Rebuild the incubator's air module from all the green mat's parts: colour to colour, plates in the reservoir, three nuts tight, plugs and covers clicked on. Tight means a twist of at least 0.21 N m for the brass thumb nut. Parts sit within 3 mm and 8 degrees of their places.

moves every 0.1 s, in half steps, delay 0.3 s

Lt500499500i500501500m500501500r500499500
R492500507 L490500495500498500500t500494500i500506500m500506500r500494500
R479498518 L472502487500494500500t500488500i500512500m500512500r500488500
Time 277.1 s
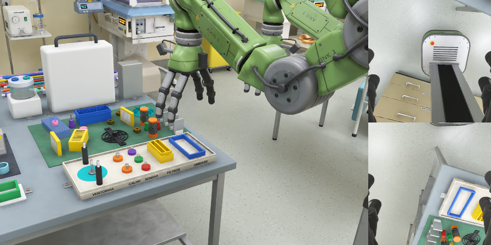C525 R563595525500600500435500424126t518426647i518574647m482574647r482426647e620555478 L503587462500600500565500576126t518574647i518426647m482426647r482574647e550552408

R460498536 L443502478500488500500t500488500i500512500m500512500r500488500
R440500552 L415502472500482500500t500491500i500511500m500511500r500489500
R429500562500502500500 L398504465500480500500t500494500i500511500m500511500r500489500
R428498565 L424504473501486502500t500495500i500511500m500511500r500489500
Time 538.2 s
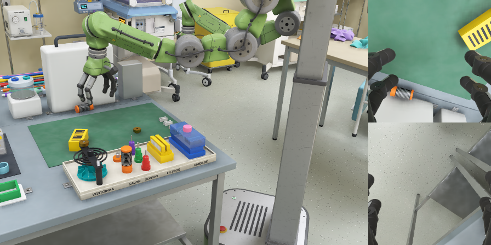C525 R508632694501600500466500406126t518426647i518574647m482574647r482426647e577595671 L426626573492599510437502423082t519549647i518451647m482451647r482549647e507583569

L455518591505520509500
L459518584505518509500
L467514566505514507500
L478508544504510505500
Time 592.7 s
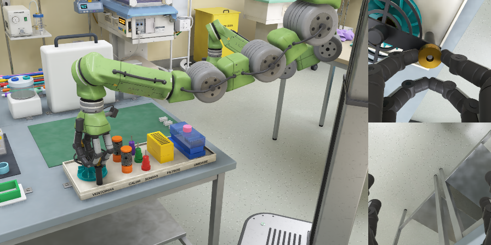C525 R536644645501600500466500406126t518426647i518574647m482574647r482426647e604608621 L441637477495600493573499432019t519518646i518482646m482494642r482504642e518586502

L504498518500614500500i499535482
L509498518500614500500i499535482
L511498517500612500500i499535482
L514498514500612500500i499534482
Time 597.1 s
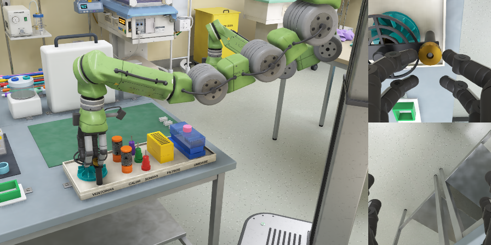C525 R536644645501600500466500406126t518426647i518574647m482574647r482426647e604608621 L441635478493600495553500415028t519522647i518478646m482478646r482521647e518587502

L516504498498390501500
L518508502498390501500
L517506505500398500500
L512502504501436502500
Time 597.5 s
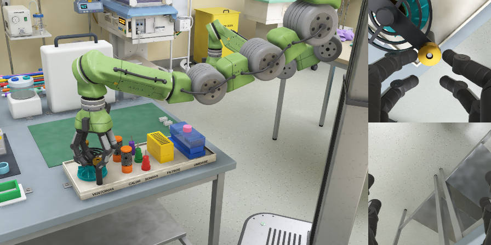C525 R536644645501600500466500406126t518426647i518574647m482574647r482426647e604608621 L444636476499600492598500483028t519522647i518478646m482478646r482521647e518587502

hold
L504498500500498500500
hold
hold
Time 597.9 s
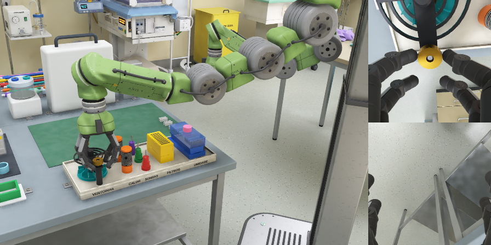C525 R536644645501600500466500406126t518426647i518574647m482574647r482426647e604608621 L446637476503600492591500541028t519522647i518478646m482478646r482521647e517587502

L503498501500504500500t500496500i500502500m500502500r500497500
L501496502500512500500t500494500i500505500m500504500r500495500
L498496501500530500500r500495500
L496498500500552500500t500500499i500499500m500504500r500496500
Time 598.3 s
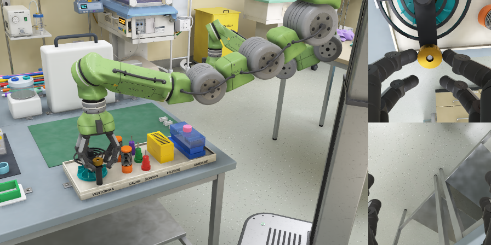C525 R536644645501600500466500406126t518426647i518574647m482574647r482426647e604608621 L446637476504600492591500540028t519522647i518478646m482478646r482521647e517587502

L492498501500580500500t500490496i500512496m500510497r500489496
L490498502500600500500t499475488i500532484m500530485r500470484
L489496504500608500500t499464479i500547469m500542470r500458469
L489496506500610500500t499467481i500544471m500532477r500468477
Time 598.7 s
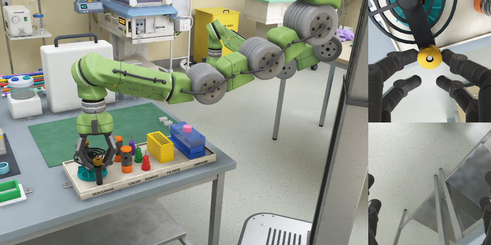C525 R536644645501600500466500406126t518426647i518574647m482574647r482426647e604608621 L445637476501600491599500511024t519520647i518479647m482483646r482516647e517587502

L491496510501610502500t500469484i500541476m500526483r500474483
L492496512501610502500t500472486i500538479m500524487r500477487
L493496515500610500500t500473487i500537480m500522488r500478488
L495496517500610500500t500474487i500535481m500521488r500479488
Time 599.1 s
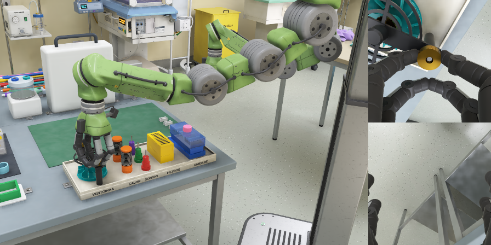C525 R536644645501600500466500406126t518426647i518574647m482574647r482426647e604608621 L442637477495600493576499435019t518517646i518482646m482494641r482504640e518588502

L500496517500610500500t500475489i500533483m500519489r500481489
L504496518501610502500t500477490i500531485m500517491r500483491
L506496517500610500500t500478491i500529486m500515492r500485492
L510496515500610500500t500480491i500528487m500514493r500487493
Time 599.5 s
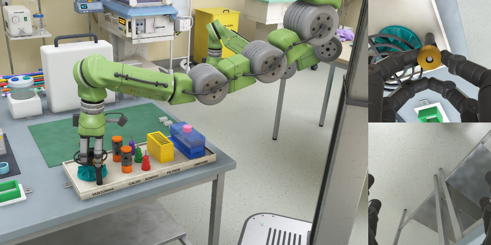C525 R536644644501600500466500406126t518426647i518574647m482574647r482426647e604608621 L440637480492600500502500400019t518517646i518482646m482494642r482504642e518587502

L514496514500610500500t500481492i500526489m500512494r500488494
L515498512500610500500t500483493i499523490m500510495r500490495
L516498509500610500500t500484494i499522491m500509496r500492496e497488497
L519496506500610500500t500485494i499521491m500507496r500493496e496490500
